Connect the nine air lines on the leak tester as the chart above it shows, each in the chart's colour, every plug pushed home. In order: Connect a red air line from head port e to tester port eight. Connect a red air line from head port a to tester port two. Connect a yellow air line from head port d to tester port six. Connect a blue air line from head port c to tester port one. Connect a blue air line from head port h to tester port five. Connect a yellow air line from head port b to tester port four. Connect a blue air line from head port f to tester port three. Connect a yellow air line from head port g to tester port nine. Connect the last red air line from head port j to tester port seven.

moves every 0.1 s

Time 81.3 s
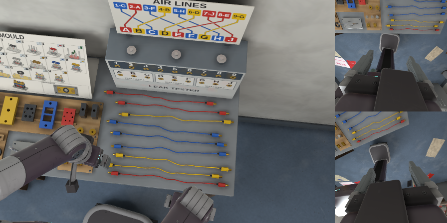C573 R510750263500600501596500472094e472658216 L442753296499600499596500471094e397661256

R499499499 L499499499
B501497501
B505489504
L500500500 B510477509
B516466513
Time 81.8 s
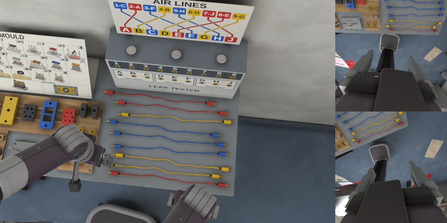C573 R514749265501600501596499474094e477658217 L445752297500600500596500473094e401661256

B520456517
B524448520
B526442522
B528439523
B529439524
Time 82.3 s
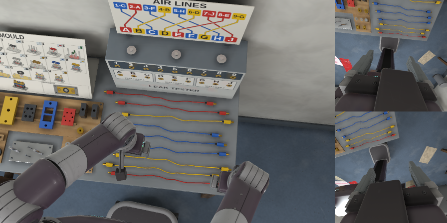C573 R542750278500600501598500481094e506658226 L471753304499600499598500480094e427661259

B528440524
B526444522
B523450519
R497499499 B519458516
B514467513
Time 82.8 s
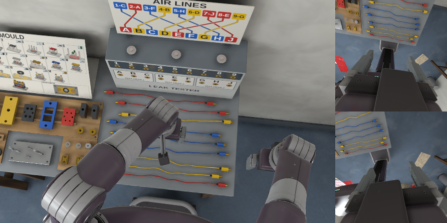C573 R567750292500600500599500488094e534658237 L494753312499600499599501487094e454661265

B510478509
hold
hold
hold
hold
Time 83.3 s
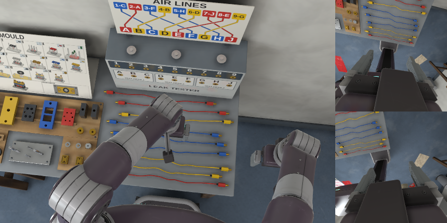C573 R568749293500600501599500489094e540658240 L495753313500600499599500489094e459661266

hold
hold
hold
hold
hold
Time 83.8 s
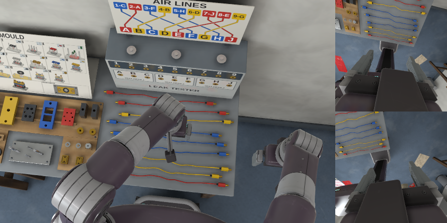C573 R569750293500600501599500489094e540658240 L496753314499600499599501489094e459661266

hold
hold
R500501499 L500501499
R500505499e500506500 L500505499e500506500
R500512500e500513500 L499512499e500513500
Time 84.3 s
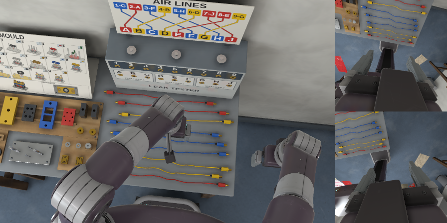C573 R569752293500600501599500489094e540659240 L496754313499600499599500489094e459662266

R499519500e500520500 L499519500e500520500
R499524499e501522501 L499525500e501523502
R499526499e501523502 L499527499e501523502
R499523500e501522501 L499523499e500522501
R499521500e500522500 L500520500e500521500
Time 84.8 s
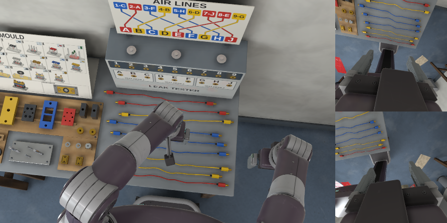C573 R569764293500600501599500489094e540670241 L496767313499600499599500489094e459673267

R499520499e500521499 L499519500e500521500
R499520499e500521499 L499520499e500521500
R499521499e500521500 L499521499e500522500
R499521499e500522500 L499522499e500522500
R499520499e500522500 L499520499e500522499
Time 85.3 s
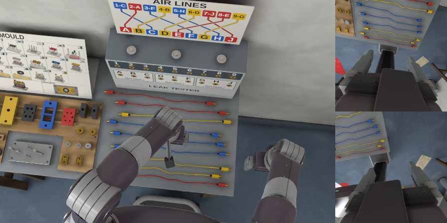C573 R569776293500600501599500489094e540681241 L496778313499600499599500489094e459684267

R499520499e500521499 L499520499e500522499
R499519499e500522499 L500519499e500522499
R499515499e498522497 L499515499e499521498
R500507500e499514497 L499508499e499513498
hold
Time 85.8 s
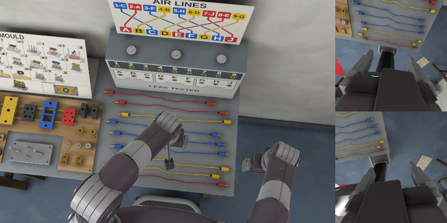C573 R569783293500600501599500489094e540691240 L496785313500600499599500489094e459694266

R499500499
hold
hold
R499501502501500500460 L498502502501500499460
R497509515506499497460 L494509513506500496460
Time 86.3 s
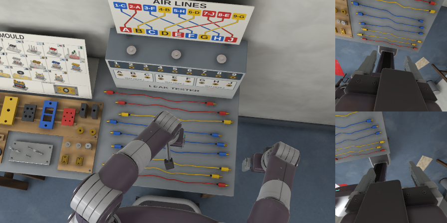C573 R569783294500600502599500489094e540691240 L496786314501600501599499488061e459694266

R494518530512498494460 L490517524511501493460
R490524539516498494500 L486522532515501492476
R487525543518497495500e505503519 L483523535517501492500
R484525543519497495500e504504523 L481522535518501493500
R482525543519497496460e503506527 L479522534519501494500
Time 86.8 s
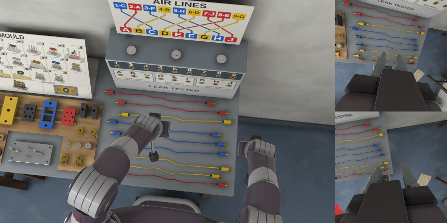C573 R563796315510595529599492492040e542693249 L488798331514595526598489485030e456695270

R479524541520497498476e502509530 L477522533519500496500
R476523541520497499500e501512534 L475521532520500497500
R473522540519496500500 L474521531520500499500
R469522539519496501500 L471521531520500500500
R466522537520496503500 L466520530520499501500
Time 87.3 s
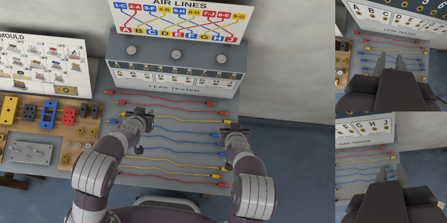C573 R551809336508581558600494495030e542700267 L476810348518581556598491481030e455701281

R465521535519496504500 L467519527519498502500
R465520532518495504500 L468518525519498503500
R467517528516495504500 L471516521517498504500
R479510516511497503500 L482510512511498503500
R491503505
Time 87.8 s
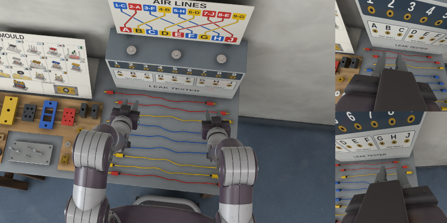C573 R537818349500565576600499500030e537713285 L463818359513565575599500483030e452713295

L499499499
hold
L500499499
hold
R500503501500503501500 L497503501501497500497
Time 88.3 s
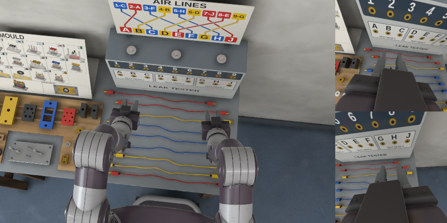C573 R537817349500564577600500500030e537714285 L463817358513564575599500483030e452713295

R501508502501510501500 L492508501501491499497
R502513502501516502500 L488513503501486497500
R502515503501519502500 L486515504501483497500
R502515504501519502500 L485516505501482497500
R502515504501519502500 L486517505501481497500
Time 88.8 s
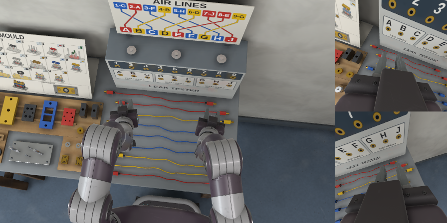C573 R538825351520563575596504471030e530720291 L456825361495563577599496510027e456720300

R502516505501519502500 L486516506501481497500
R502516506501520502500 L486516507501482498500
R502516506501520502500 L486516508501482498500
R502516507501519502500 L486516509501482497500
R502516508502519502500 L487516510501482497500
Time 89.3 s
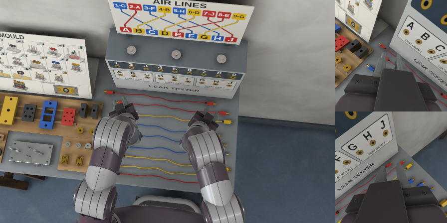C573 R539834355542564565580508440030e521730297 L449834366473563573590490542027e460729307

R502515509502520502500 L487516510500482497500
R502515509501520502500 L487516510500482497500
R502516510501519502500 L487516511501482498500
R502516511501519502500 L487516512501482498500
R502516512501519502500 L488516513501482497500
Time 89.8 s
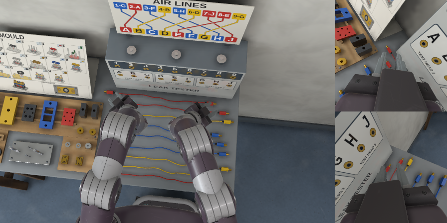C573 R540843361560564548554512417030e515742304 L442843372454564561572486568027e463739314

R502516512502519502500 L488516514501482497500
R502516513502519502500 L488516514501483497500
R501516514502519503500 L488516515501483497500
R501516515501519503500 L488517516501482498500
R502516516501519502500 L489516516501482498500
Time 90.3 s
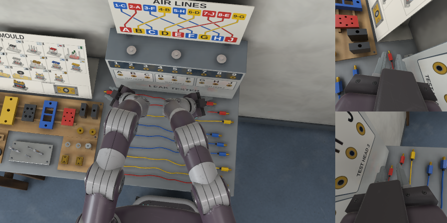C573 R540851369570566526521516404030e513758310 L436853381440566545546482587027e463752320

R502515516501518502500 L490515516501483497500
R501511511502514502500 L493511512501488498500
R500505505 L497505505501494499500
hold
hold
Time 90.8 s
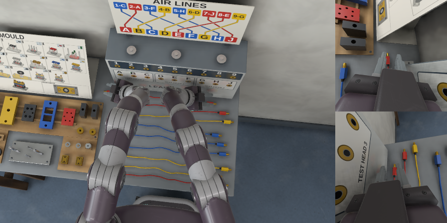C573 R540856373572567516505517402030e514773312 L434857385435567536532480593027e462762323

R501499498500500500500
R501499499
hold
hold
hold
R500498497 L500498498
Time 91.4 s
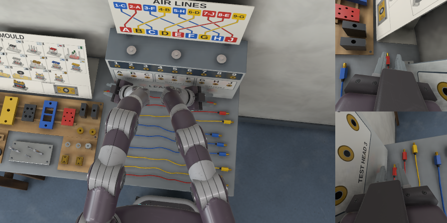C573 R541856373572567515505517402030e514773312 L434857385435567537532480593027e462762323

L500498498
R501498498
hold
hold
R502512501 L500511502
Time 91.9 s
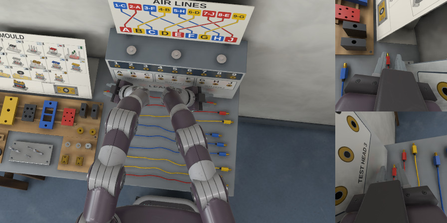C573 R541855373572567516505517402030e514772312 L434856385435567537532480593027e462762323

R503525503501500501500 L499523506499500499500
R503528502 L499527504
R501522501 L500521501
R501515499 L501515498501501500500
R501509498 L501509499
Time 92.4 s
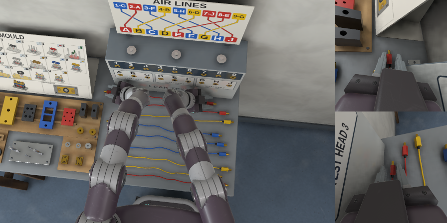C573 R541867374572568516505518402030e516787311 L433868387436568536532481593027e461773324

R500504499
R500501499500499500500 L500501499499501500500
R500500498497496500500 L500500498496505502500
R500501498493493499500 L500501498492509504500
R500501497492492499500 L500501497490511504500
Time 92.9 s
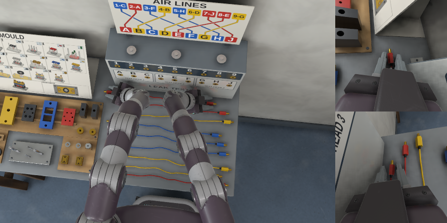C573 R541868374571568516510513401030e516788311 L434869387437568537539487591027e461774324

R500501497493493499500 L500501497491510504500
R501500497495496500500 L499500498495506502500
hold
hold
R501499498500500500470 L500499499500500500473
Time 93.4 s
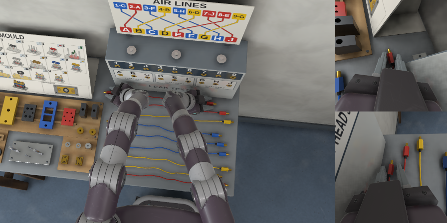C573 R541868374571569516517506402030e516787311 L434869386438569537548496588027e461774324

hold
hold
hold
hold
hold
R500499499501500500515
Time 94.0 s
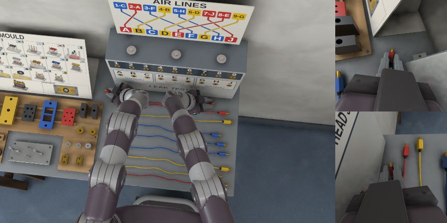C573 R541868374571569516517506402015e516787311 L434869386438569537548496588015e461774324

hold
R501499499500500500500
R501500498
R501494498
R501484498
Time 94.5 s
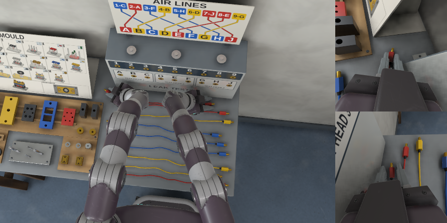C573 R541867374571569516517506402030e516786311 L434869386438569537548496588015e461774324

R500475499502502500500
R499472497505504501500
R499475496507506501500
R499482496508508501500
R499490496507507501500
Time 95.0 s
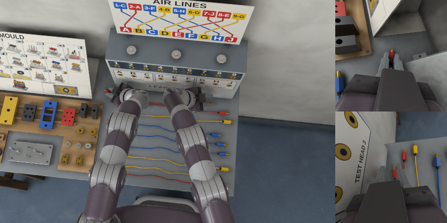C573 R541856373571568517507516402030e515772312 L434869386438569537548496588015e461774324

R500495497
hold
R501499499500501500500
hold
R500499499
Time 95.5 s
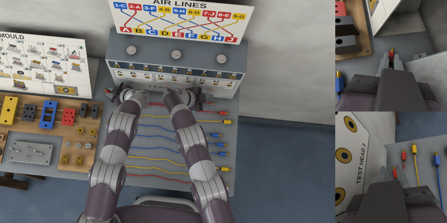C573 R541856372571568516505518402030e515771312 L434869386438569537548496588015e461774324

hold
R499503499498498499496
R498509501494494499500
R497514502491491499500
R496516502490490499500
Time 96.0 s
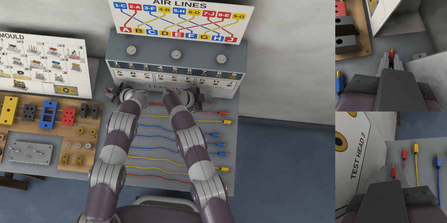C573 R540860373571569516514509401026e514776312 L434869386438569537548496588015e461773324

R497517501492492499500
R498518500
R500516499
R501512498
R501507499
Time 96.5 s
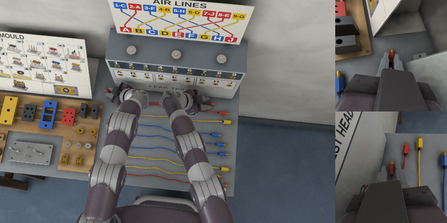C573 R539868374571569516519503402026e515787311 L434869386438569537548496588015e461773324

hold
hold
hold
R500499498500500500474
hold
